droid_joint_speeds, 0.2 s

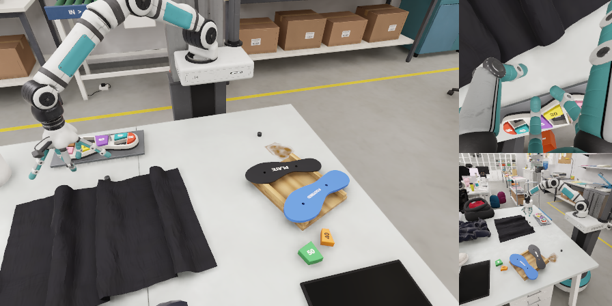R joints 53 52 70 0 58 116, 465 -532 109, 0 0 -100, -98 -19 0, 48, tips 0 -32 147, 113 -37 129, 19 26 147, -19 26 147, -113 -36 129. Torso joints 715. Base. Camera 1274 -227 765, -72 22 -66, 28 96 2

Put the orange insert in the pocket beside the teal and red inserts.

[0.00, -0.01, 0.01, 0.00, -0.01, 0.00, 0.69, 0.000, 0.000, 0.000, 0.000, 0.000, 0.000, 0.000, 0.000, 0.000, 0.000, 0.000, 0.000, 0.000, 0.000, 0.000, 0.000, 0.223, -0.029, 0.00]
